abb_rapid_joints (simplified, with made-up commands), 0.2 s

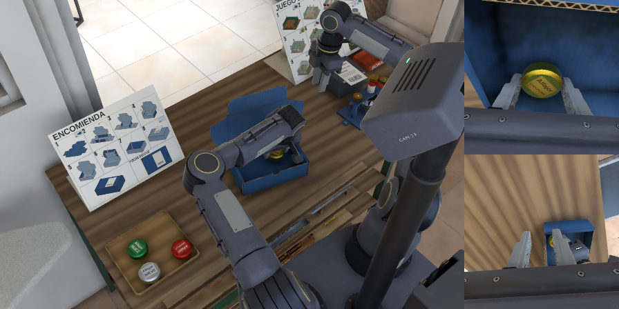R joints 51 50 87 74 -64 102 -53, 513 -335 225, 2 11 -99, -97 26 1, 30. L joints -11 84 60 76 -97 75 70, 509 -174 34, 33 -10 -94, 27 96 -1, 55. Torso joints 540. Base. Camera -222 480 1150, 55 -36 -76, -59 -81 -3
T_ROB_R: MoveAbsJ [50.8,50.1,86.5,74.0,-64.2,101.9,-53.1], v10, fine, tool0;
T_ROB_R: g_MoveTo 29.5;
T_ROB_L: MoveAbsJ [-10.5,84.0,59.8,75.8,-97.4,74.6,70.1], v10, fine, tool0;
T_ROB_L: g_MoveTo 55.2;
Set_torso [540.3];
Set_base [0.0,0.0,0.0];

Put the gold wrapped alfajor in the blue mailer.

T_ROB_L: MoveAbsJ [-10.6,84.5,59.3,75.7,-97.7,74.1,70.3], v40, fine, tool0;
T_ROB_L: g_MoveTo 67.2;
